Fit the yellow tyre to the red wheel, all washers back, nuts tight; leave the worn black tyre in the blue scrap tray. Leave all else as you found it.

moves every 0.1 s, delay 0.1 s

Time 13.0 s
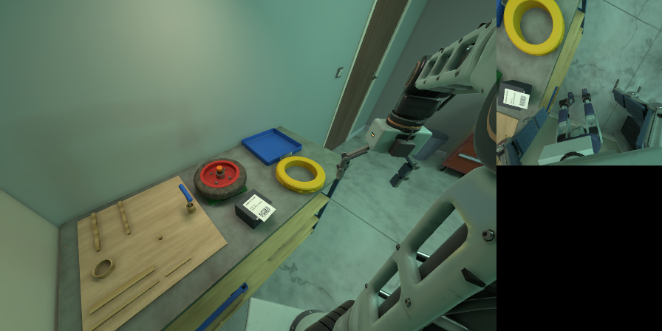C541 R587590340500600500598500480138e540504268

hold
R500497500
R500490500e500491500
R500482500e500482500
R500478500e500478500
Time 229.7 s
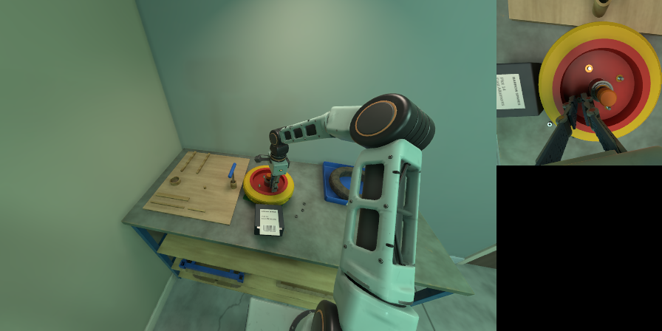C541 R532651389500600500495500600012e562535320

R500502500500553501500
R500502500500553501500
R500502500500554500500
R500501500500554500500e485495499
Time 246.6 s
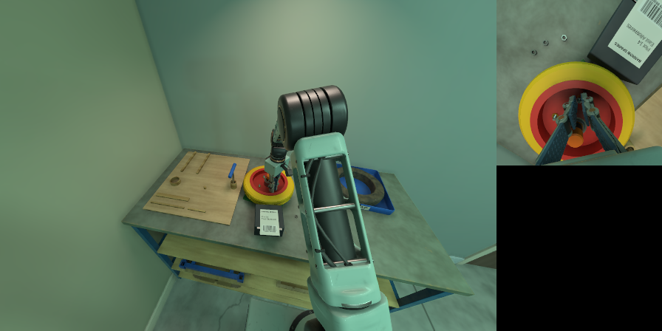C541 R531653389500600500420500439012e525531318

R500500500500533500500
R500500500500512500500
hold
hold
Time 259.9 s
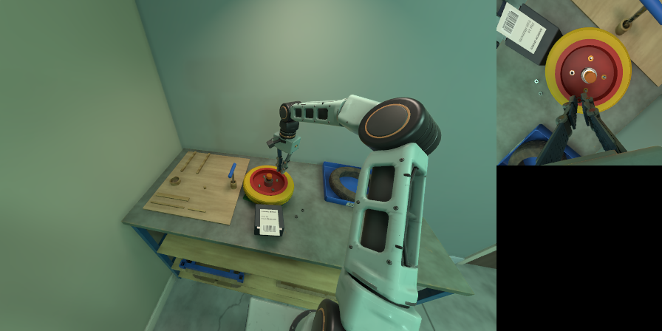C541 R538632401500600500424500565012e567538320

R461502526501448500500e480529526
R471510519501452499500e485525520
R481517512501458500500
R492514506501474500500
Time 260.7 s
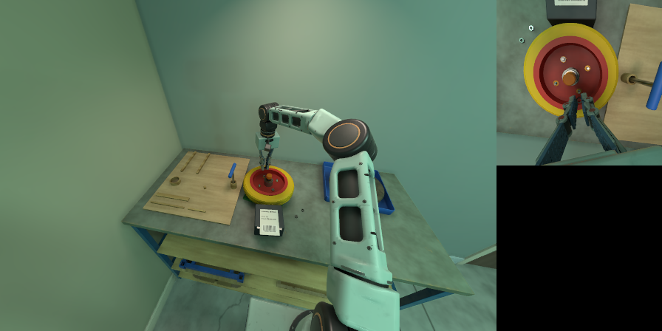C541 R522637412500600500402500481012e558553333

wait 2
R500510500
R500520500
R500525500
R501523500
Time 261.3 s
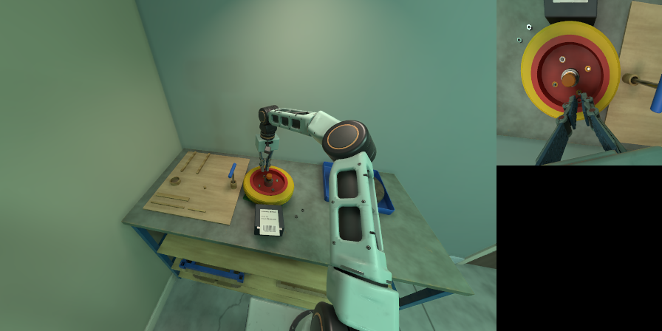C541 R522641412500600500402500481012e559555334

R500517500
R500510500
R500508500
R500509500
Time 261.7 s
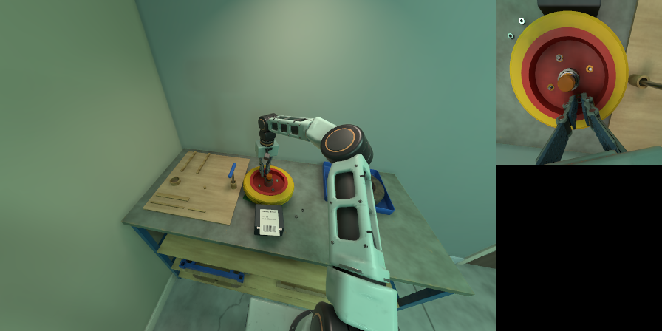C541 R522649412500600500402500481012e559558335

R500507500
hold
hold
R500502500500522500500
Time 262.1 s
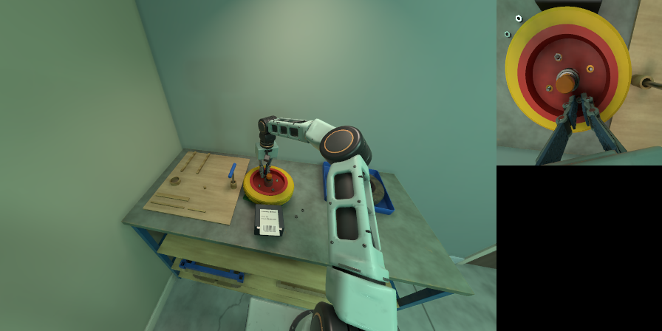C541 R522651412500600500402500481012e559559336

R500502500500544500500
R500502500500552500500
R500502500501553500500
R500502500501553500500e495493498
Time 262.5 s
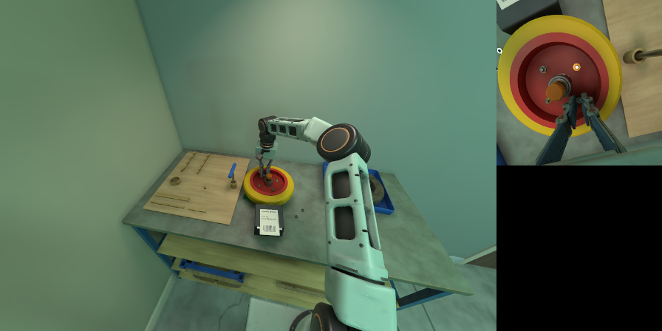C541 R522651412500600500405500532012e556557335

R500502500500554501500
R500502500500553501500
R500502500500554500500
R500502500500554500500
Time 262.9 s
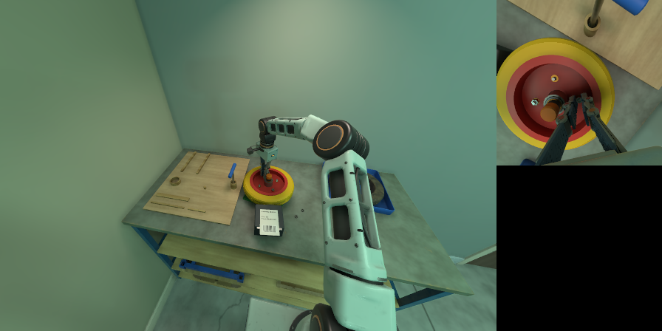C541 R522651412500600500455500589012e553554335

R500502500500553500500
R500502500500553501500
R500502500500554501500
R500502500500554500500
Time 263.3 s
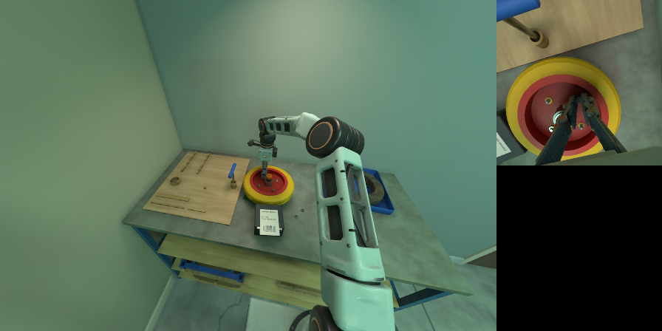C541 R522651412500600500532500595012e549551334

R500501500500554500500
R500501500500554500500
R500501500500554500500
R500501500500553500500e491497498
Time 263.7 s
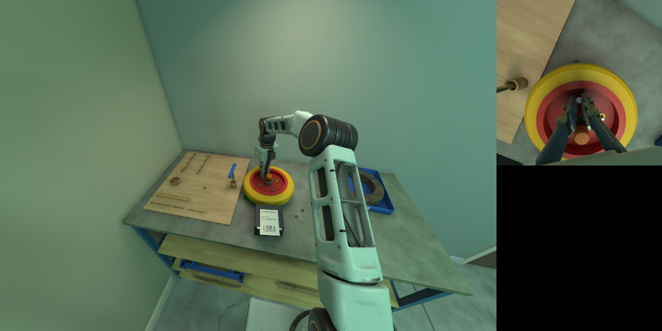C541 R522651412500600500590500543012e543549333

R500501500500553500500
R500501500501553501500
R500501500501553500500
R500501500500553500500
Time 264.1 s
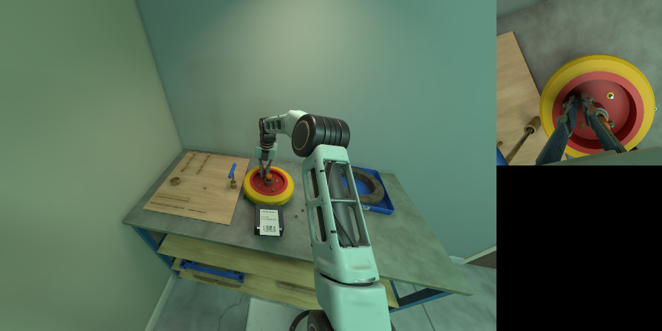C541 R522651412500600500594500466012e539548333

R500501500500553501500
R500501500501553501500
R500501500500553500500
R500501500500553500500
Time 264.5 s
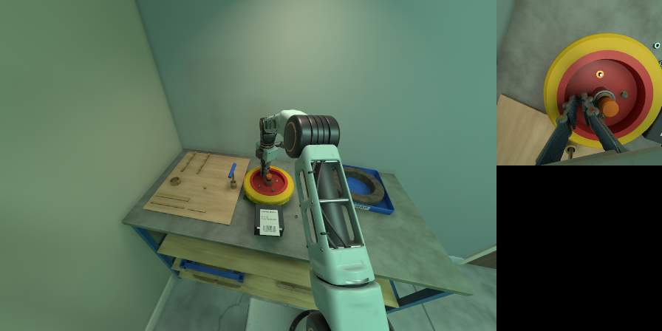C541 R522652412500600500542500409012e533547332

R500501500500553500500
R500501500500553500500
R500501500501553500500
R500501500501553500500
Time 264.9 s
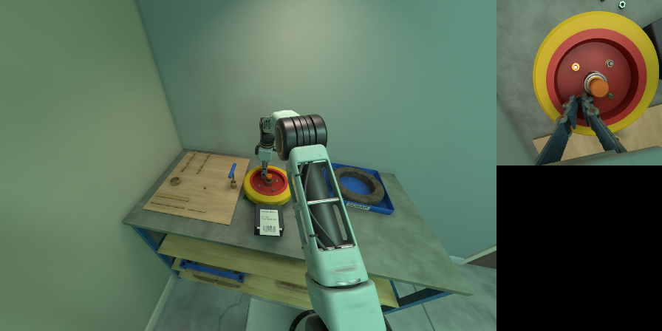C541 R522652412500600500465500406012e527547332

R500501500501553501500e491501499
R500501500501553500500
R500501500500549500500
R500501500500531500500
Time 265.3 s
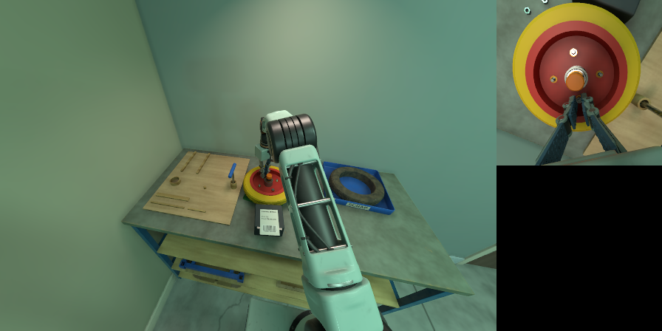C541 R522651412500600500409500460012e522548331

hold
hold
R500501500500500500500
hold
R500501500500500500510
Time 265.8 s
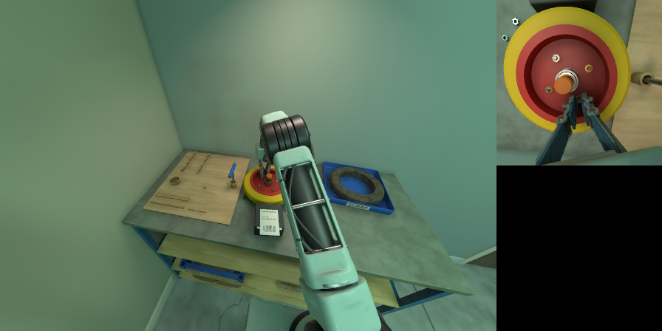C541 R522651412500600500401500486012e520548331

R500501500500499500507
R500501500500494500500
R500500501500475500500
R500499501500455500500
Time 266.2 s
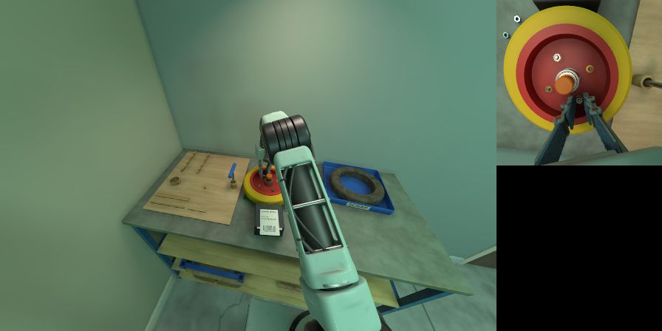C541 R522652412500600500402500478019e520548331

R500500500500446500500
R500500500500445500500
R500500500500445500500
R500500500500444500500
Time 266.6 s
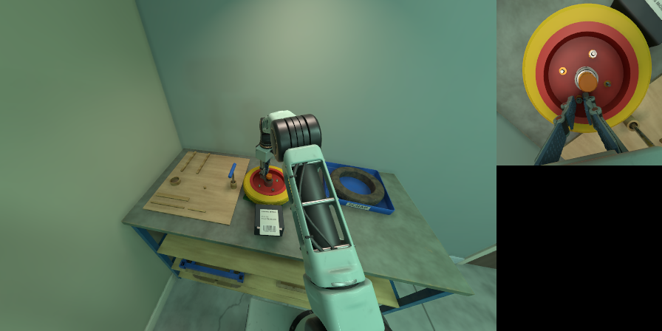C541 R522652412500600500447500415019e525548331

R501500500500444500500
R501500500500444500500
R500500500500445499500e516500502
R499500500500445499500
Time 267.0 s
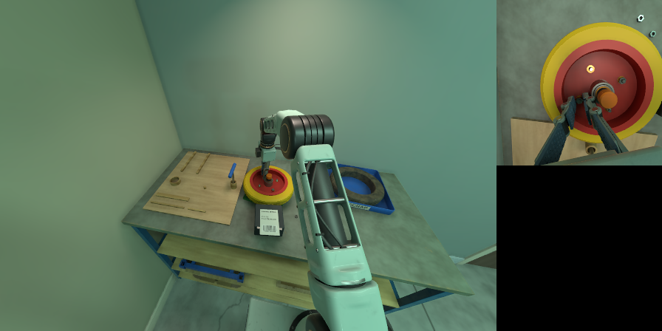C541 R522652412500600500528500404019e531547332

R500500500500444500500
R500500500499444500500
R501500500499445500500
R500500500500445500500
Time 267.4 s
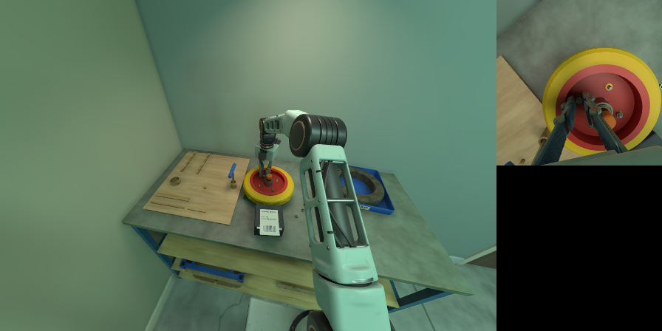C541 R522652412500600500590500456019e537548332

R500500500500444500500
R500500500500444499500
R500501500500444499500
R500500500500445500500
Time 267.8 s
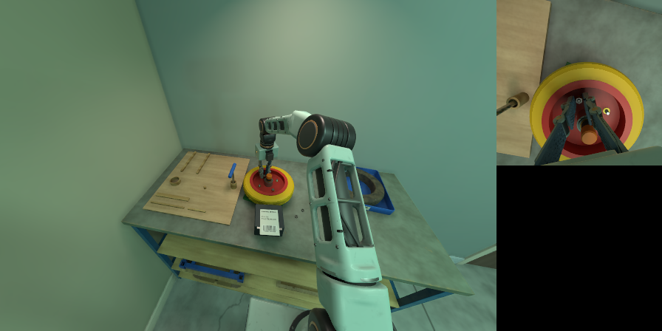C541 R522652412500600500593500537019e543549333

R500500500500444500500
R500500500500444500500
R499501499500445499500
R500500500500444499500e514508502
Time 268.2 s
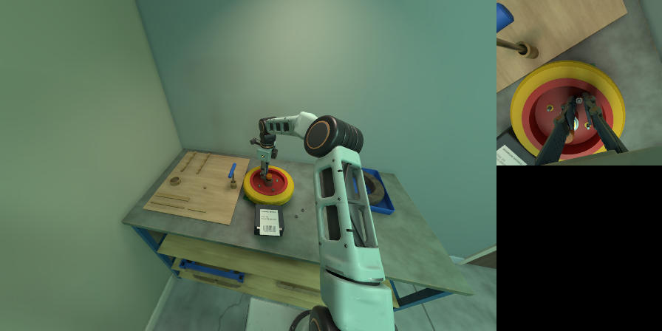C541 R522652412500600501535500594019e548551334

R500500500499444500500
R501500500499444500500
R500500500500445500500
R499500500501444500500
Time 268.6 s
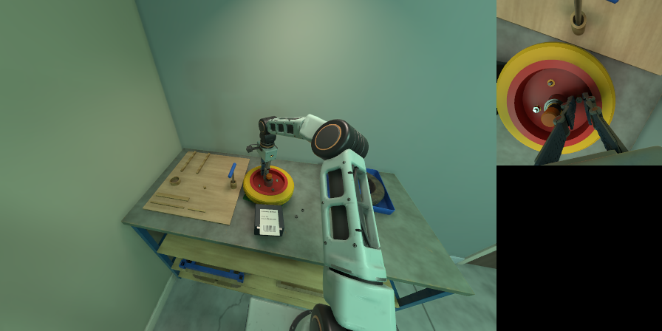C541 R522651412500600500454500589019e553554334

R500501500500444499500
R500500500500444499500
R500500500500444500500
R501500500500448500500
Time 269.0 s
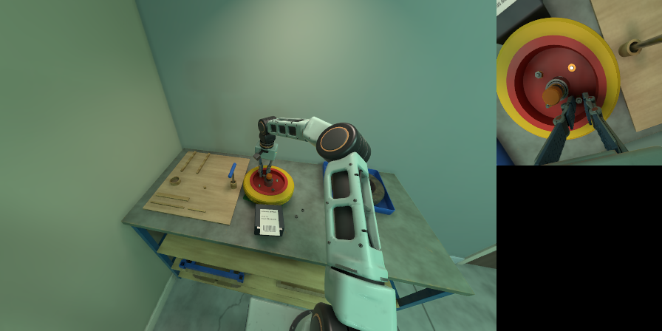C541 R522651412500600500403500525019e557556335

R500500500500468500500
R500500500500488500500
R500500500500498500500
hold
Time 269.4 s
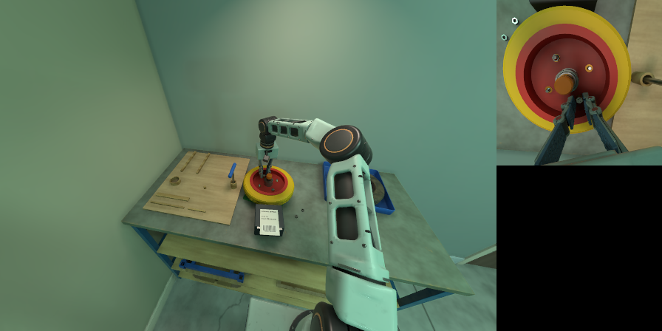C541 R523651412500600500401500486019e559558335

R499500500500501500495
hold
R500500500500505500482
R500500500500525500500e499499500
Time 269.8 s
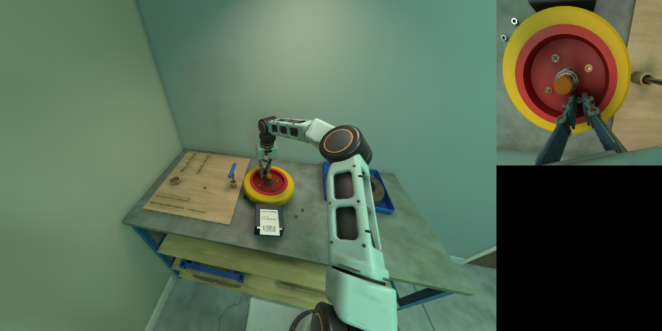C541 R522651412500600500401500487013e559558335

R500500500500545500500
R500500500500554500500
R500500500500555501500
R500500500500555501500
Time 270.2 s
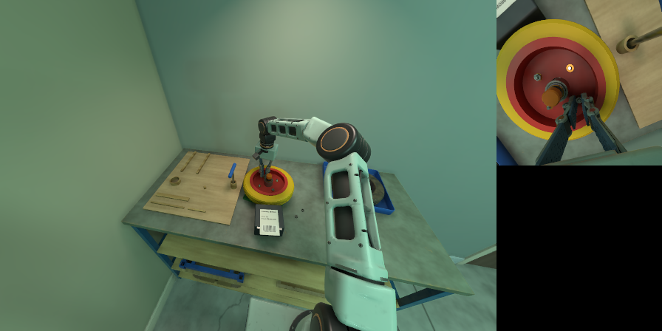C541 R523652412500600500413500550012e557557335

R500500500500556500500
R500500500500556500500
R500500500500556500500
R500500500500557500500e491495499
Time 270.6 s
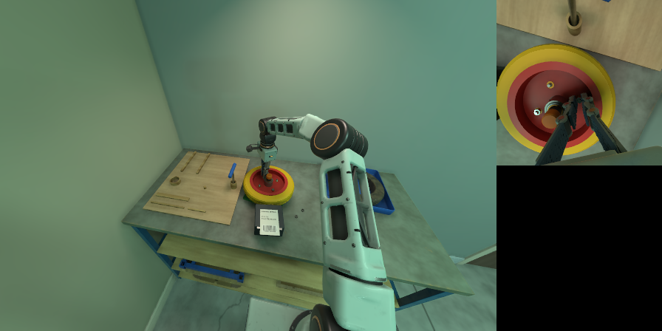C541 R522652412500600500479500598012e552553334

R500500500500555500500
R500500500500555500500
R500500500500556501500
R500500501501556501500
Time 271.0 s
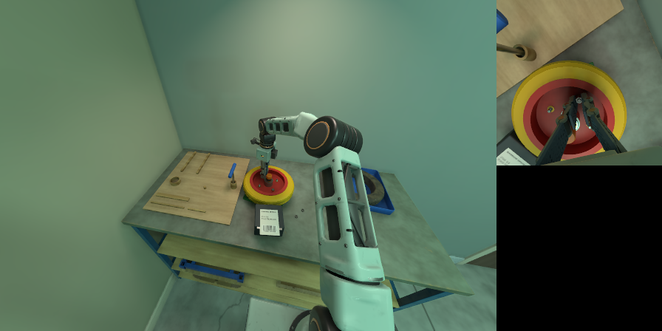C541 R523652412500600500558500581012e548551334

R500500501501557500500
R500500501500556500500
R500500501500556501500
R500500501501555500500
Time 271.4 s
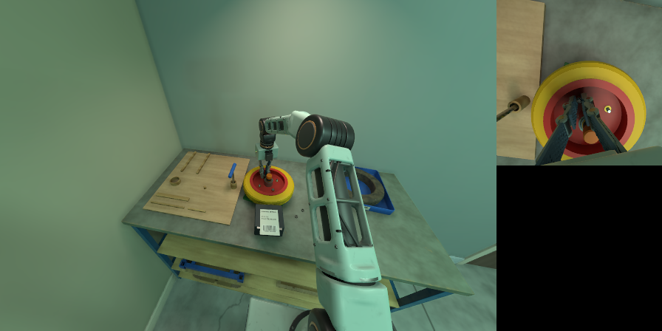C541 R522652412500600500599500512012e542549333

R500501501501556500500
R500501501501556501500
R500501501501556500500
R500501501501556500500e490498498
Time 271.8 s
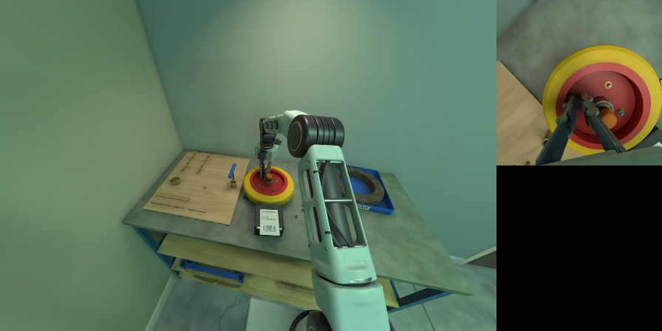C541 R522652412500600500575500433012e536548333

R500501501501555500500
R500501501501556500500
R500501500501556500500
R500501500501555500500
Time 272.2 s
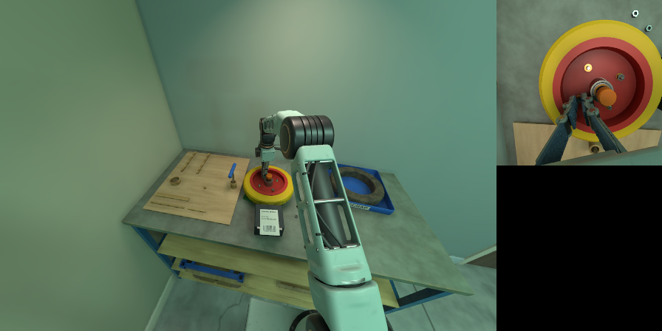C541 R522652412500600500501500400012e531547332

R500501500501556500500
R500501500501556500500
R500501500501555500500
R500501500501556500500
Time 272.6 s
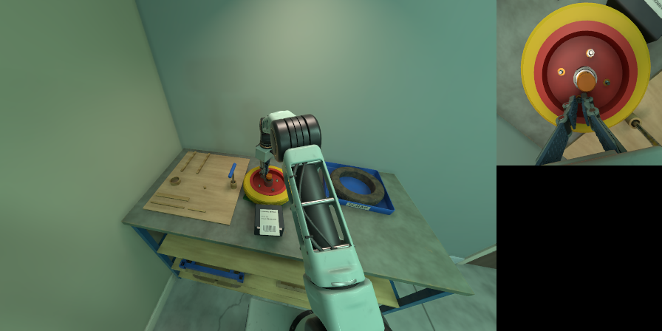C541 R522652412500600500426500432012e525548331

R500501500500551500500
R500501500500533500500
hold
hold
